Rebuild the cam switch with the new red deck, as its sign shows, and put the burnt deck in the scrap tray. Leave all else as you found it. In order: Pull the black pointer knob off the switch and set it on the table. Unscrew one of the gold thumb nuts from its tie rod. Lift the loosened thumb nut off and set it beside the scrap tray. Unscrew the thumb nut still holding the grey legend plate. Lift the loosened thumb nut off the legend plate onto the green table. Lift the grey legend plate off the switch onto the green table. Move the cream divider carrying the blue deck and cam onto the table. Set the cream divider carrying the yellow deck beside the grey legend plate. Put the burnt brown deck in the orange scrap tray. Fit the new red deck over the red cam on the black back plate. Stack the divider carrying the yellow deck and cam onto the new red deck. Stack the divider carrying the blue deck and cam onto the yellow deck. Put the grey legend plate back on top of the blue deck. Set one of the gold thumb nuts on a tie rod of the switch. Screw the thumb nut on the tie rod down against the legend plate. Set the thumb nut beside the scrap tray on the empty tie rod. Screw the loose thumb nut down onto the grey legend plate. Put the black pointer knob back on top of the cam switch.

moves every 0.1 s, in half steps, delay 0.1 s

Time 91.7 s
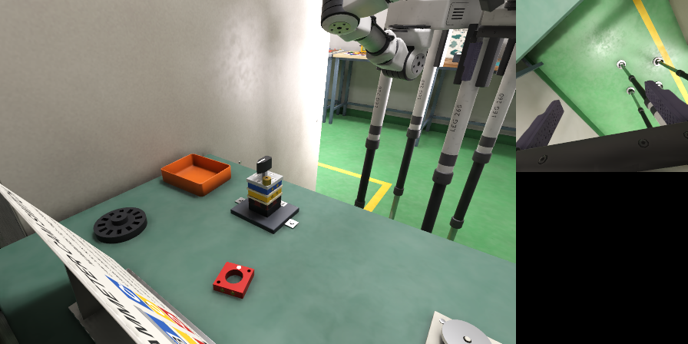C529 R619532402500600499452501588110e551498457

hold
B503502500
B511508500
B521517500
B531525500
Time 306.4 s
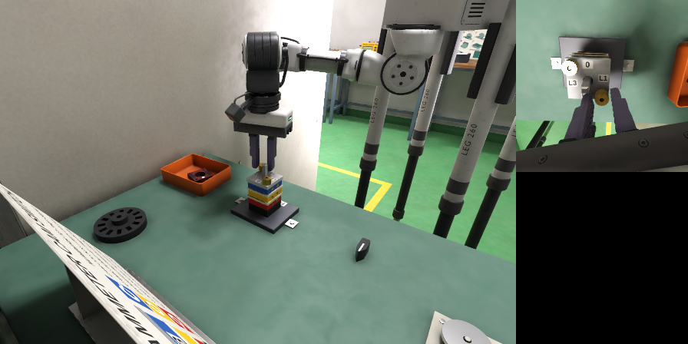C529 R503573395500600500408500539017e511526485

R500500500500508500500
R500500500500550500500
R500500500500596500500
R500502500500618500500
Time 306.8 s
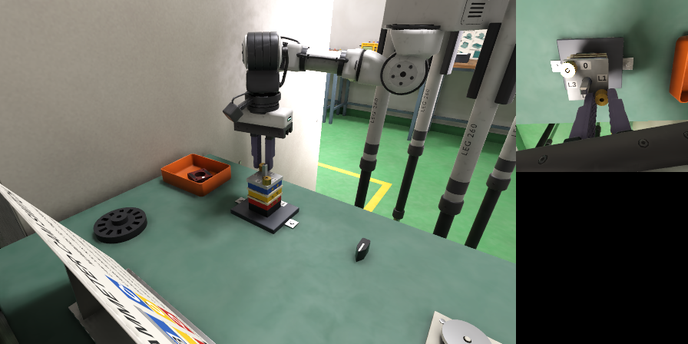C529 R503573395500600500415500552017e511526485

R500502500500622500500
R500502500500622500500
R500502500500622500500
R500502500502622500500
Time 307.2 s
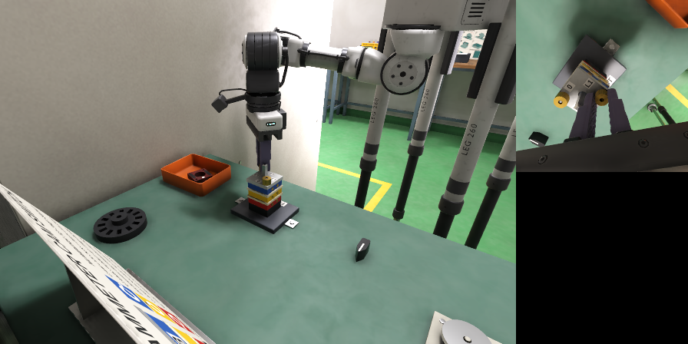C529 R503573395500600500486500599017e511522485

R500502500502622500500
R500502502502622500500
R500502502500622500500
R500502502502624500500
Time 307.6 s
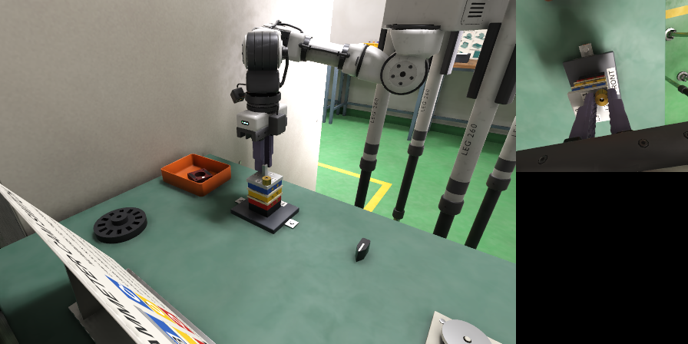C529 R503573395500600500568500573017e512517485

R501502502502624500500
R501502502502622500500
R501502502500622500500
R501502502500622500500
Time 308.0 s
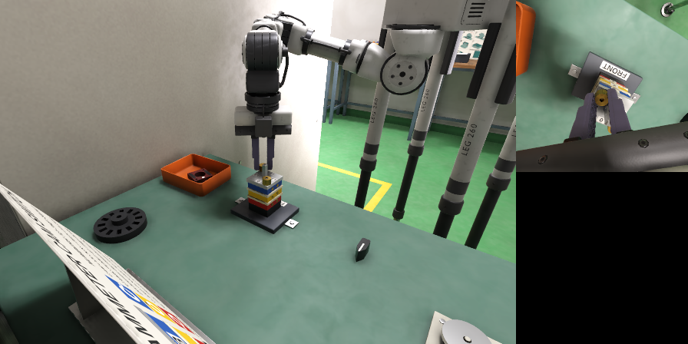C529 R503573395500600500598500480017e514509485

R501502502502622499500
R501502502502622499500
R501502502502622500500e500500500
R501500502502622500500e498508501
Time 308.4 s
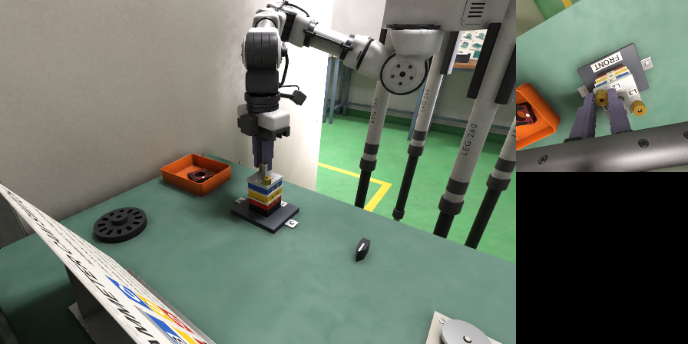C529 R503573395500600499555500417017e515504484

R502500500500622498500e500500500
R504500501500622498500e498504500
R502500500500622500500
R502500500500622500500e502492499
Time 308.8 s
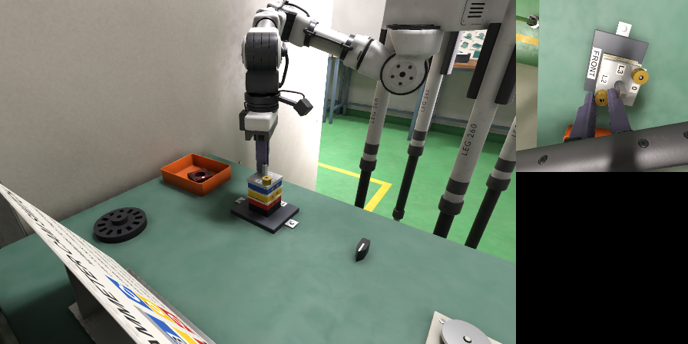C529 R503573395500600500469499405017e515505485

R502500500500614500500e498508500
R502500500500572500500
R502500500500528500500
hold
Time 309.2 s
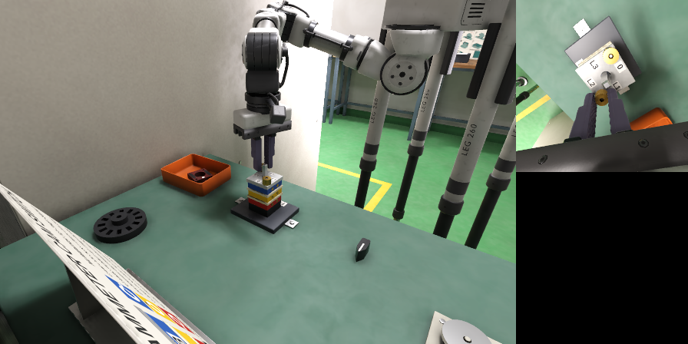C529 R503574395499600500413499451017e515505485

hold
R502500500500498498510
hold
hold
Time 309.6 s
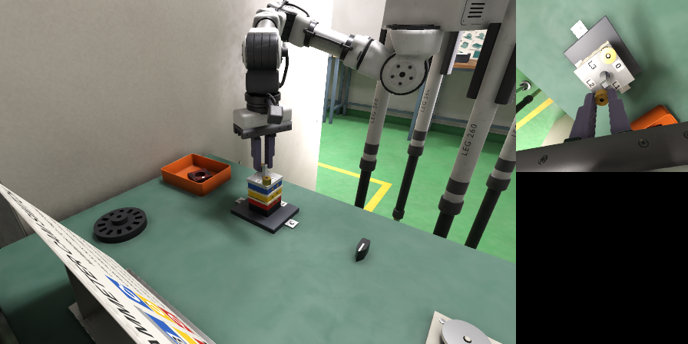C529 R503574395500600500411500454017e515505485

hold
R500496500500494500500
R500478500500470500500
R500460500500440500500
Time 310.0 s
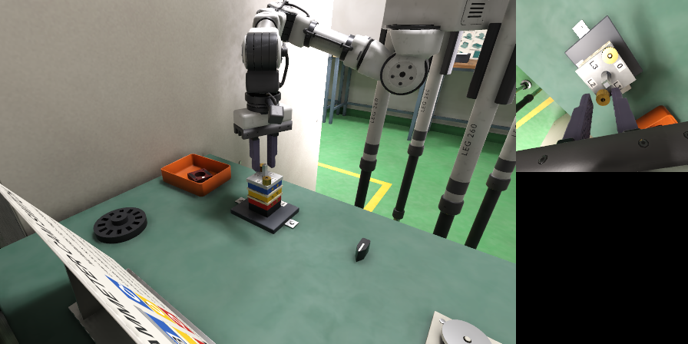C529 R503573395500600500413500450027e515504485

R498462500500410500500
R500478500500388500500e491528502
R500492500500380500500e488538499
R500498500500378500500e489538502
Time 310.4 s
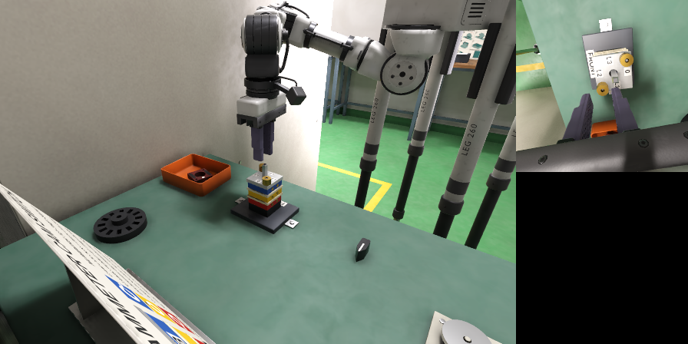C529 R503566395500600500466500406027e514509485

R500500500500378500500
R500500500500378500500
R500500498498378500500
R500500498498376500500
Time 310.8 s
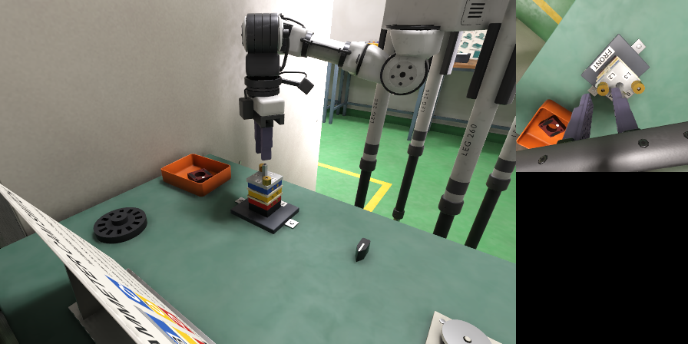C529 R503566395500600500552500415027e512516485

R500502500500376500500
R500500500500378500500
R500500500500378500500
R500500500500378500500e498508500
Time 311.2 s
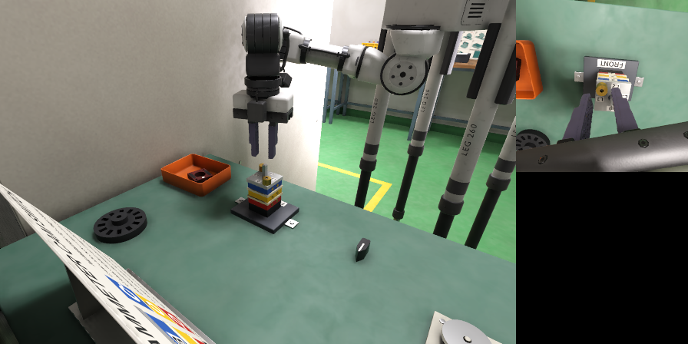C529 R503566395500600500599500488027e511521485

R500500500500378500500e500494498
R500500500500378500500
R500500500500378500500
R500500500500378500500e501494502
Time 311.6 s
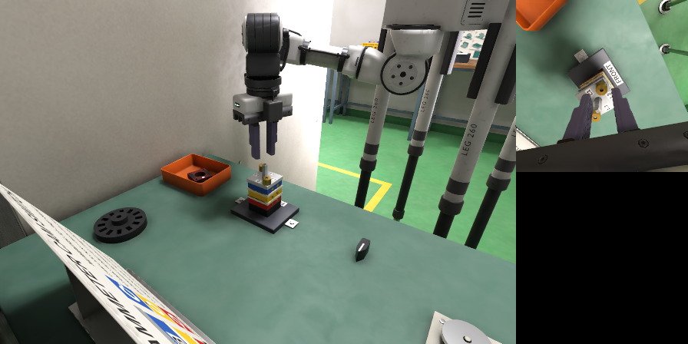C529 R503566395500600500571500570027e511522485

R500500500500378500500
R500500500500378500500
R500502500500378498500
R500502500500378498500e502488500
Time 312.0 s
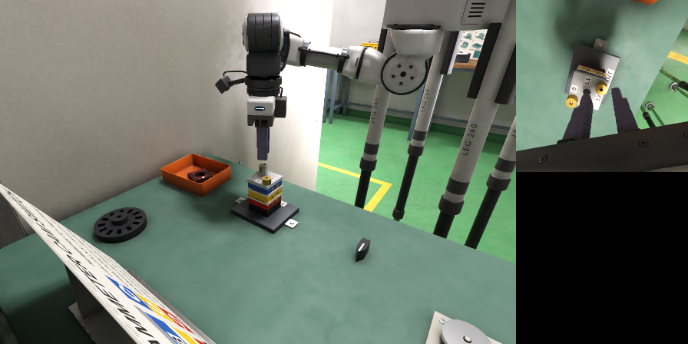C529 R503566395500600500490500599027e511523484

R500504500500378500500e503482503
R500510500500382500500
R500530500500408500500
R500546500500438500473
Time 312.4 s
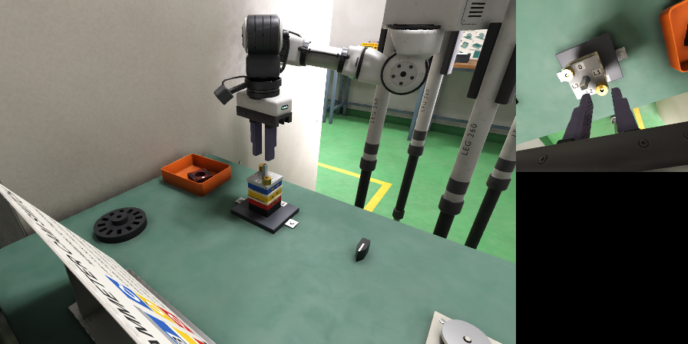C529 R503567395500600500423500564027e511522485

R500534500500468500500
hold
hold
hold
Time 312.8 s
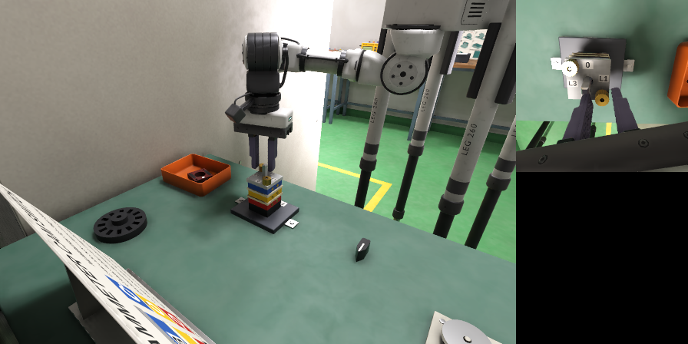C529 R503574395500600500408500539019e511527485

hold
R500500500500508500500
R500500500500550500500
R500500500500596500500
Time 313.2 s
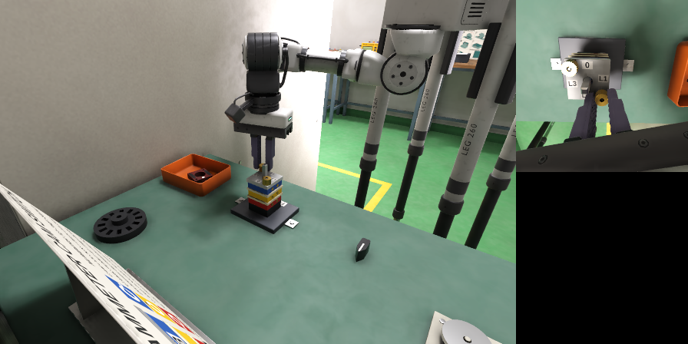C529 R503574395500600500409500541017e511527485

R500500500500618500500
R500500500500622500500
R500502500500622500500
R500502500500622500500
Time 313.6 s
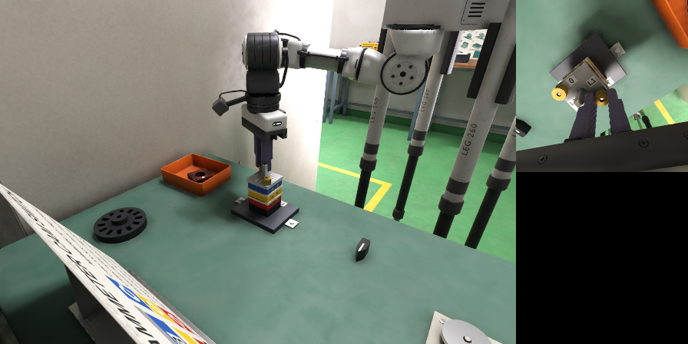C529 R503574395500600500464500593017e511523485

R500502500500622500500
R500502500500622500500
R500502500502622500500
R500502502502622500500
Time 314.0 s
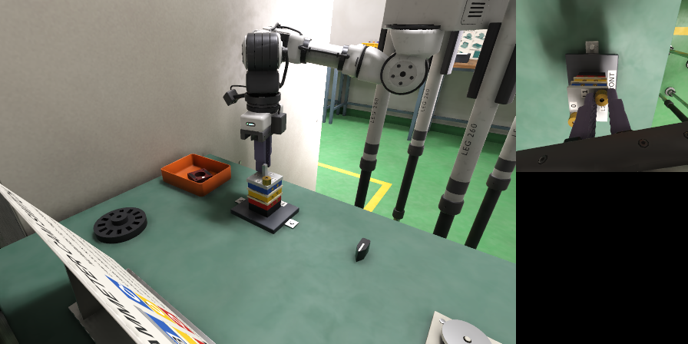C529 R503574395500600500560500580017e512517485

R501500502502622500500
R501500502500622500500
R501500502500624500500
R501500502502624500500
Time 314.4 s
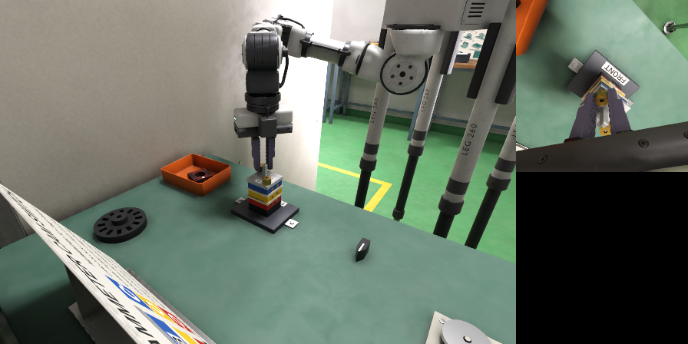C529 R503574395500600499599500514017e513513486

R501500502502622500500
R501500502502622500500
R501500502502622499500
R501500502502622499500e502492499
